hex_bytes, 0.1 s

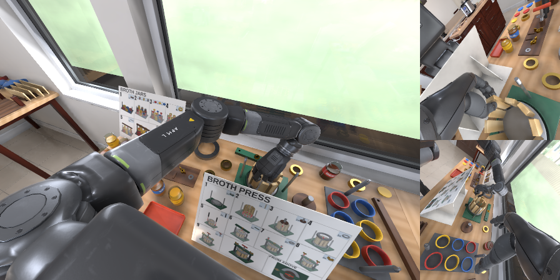R 560 300 145, 0 100 0, -80 0 60, 96, tips 15 -12 123, 21 106 124, 4 106 125, -13 107 122, -28 104 102. L 190 525 285, -1 100 0, 82 1 57, 7, tips 16 -35 124, 24 -57 126, 7 -57 125, -10 -43 56, -22 -42 51. Base. Head 27 48. Camera 685, 0 75 67, 100 0 0

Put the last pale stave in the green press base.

8008008008008008000008008008008008008008008008008008008008008008007FE805820800800800FFF800800800800800800800800800800800800800800800800800800800800
